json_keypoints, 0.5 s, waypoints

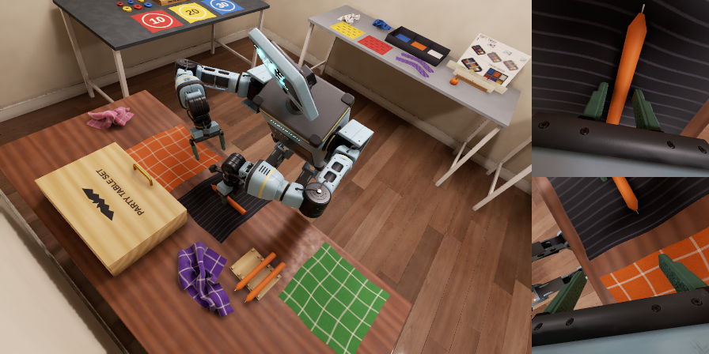R 443 -182 99, 0 37 -93, 95 -30 -12, 110. L 511 2 20, 0 -1 -100, -100 0 0, 38. Base. Camera 1048 412 1005, -58 -29 -76, -63 75 19
{"right": {"points": [442.6, -227.3, 210.6, 381.3, -163.1, 106.9, 504.5, -201.8, 91.6]}, "left": {"points": [511.1, 2.6, 139.9, 482.2, 1.9, 19.9, 540.4, 1.9, 20.0]}, "base": [0.0, 0.0, 0.000]}

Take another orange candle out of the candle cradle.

{"right": {"points": [442.8, -226.5, 211.2, 381.3, -162.9, 107.3, 504.2, -202.6, 91.6]}, "left": {"points": [514.2, 7.6, 176.6, 485.3, 7.1, 56.5, 543.5, 7.1, 56.6]}, "base": [0.1, -0.3, 0.000]}
